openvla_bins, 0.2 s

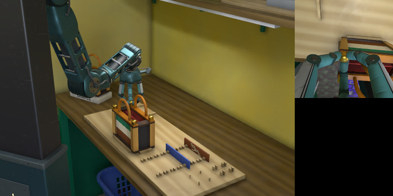R -70 14 1630, 0 92 39, 10 38 -92, 13, tips 0 -15 151, 13 8 151, -13 7 151. Base. Camera 813, -1 -92 -39

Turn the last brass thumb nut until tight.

128 128 128 128 129 128 36 128 128 128 128 128 128 128 128 128 128 128 128
